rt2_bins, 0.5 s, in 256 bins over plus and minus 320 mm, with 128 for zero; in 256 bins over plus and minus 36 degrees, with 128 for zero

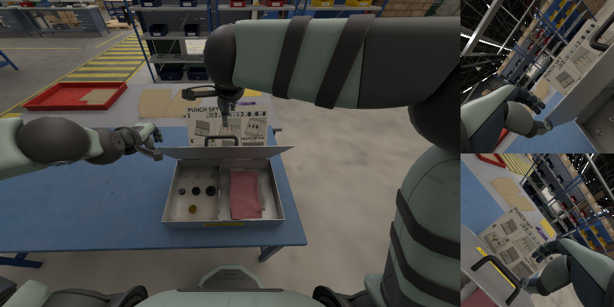R 516 17 410, 0 0 -100, 100 2 0, 41, tips 13 13 104, 20 66 105, 6 66 105, -8 34 55. L 477 235 336, 30 1 -96, -96 -3 -30, 21, tips 12 -19 105, 20 -53 105, 5 -54 106, -9 -34 55. Base. Head 0 49. Camera 132 2 685, 66 0 -75, 0 -100 0

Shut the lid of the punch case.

0 127 128 121 128 128 128 155 128 130 128 128 126 128 128 127 128 128 128 128 128 128 128 128 128 128 249 128 126 127 128 128 128 128 128 128 128 128 128 128 128 128 128 128
